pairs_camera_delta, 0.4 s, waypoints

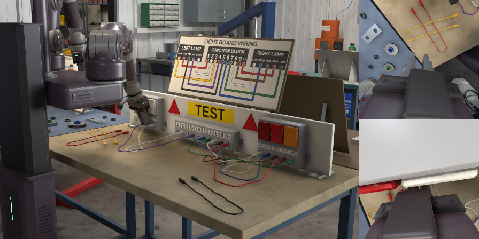R -157 11 2139, 29 84 46, 68 16 -71, 11. L -429 -184 2104, 14 97 20, -3 21 -98, 21. Base. Camera 530, 0 -98 -21

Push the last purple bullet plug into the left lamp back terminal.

R: position x=+10 y=+1 z=+10 rotation rx=+0.8 ry=+0.4 rz=-0.6 grip=-11 | L: position x=+1 y=+0 z=+0 rotation rx=-0.1 ry=+0.0 rz=+0.1 | base forward=+0 left=+0 turn_left=+0.0
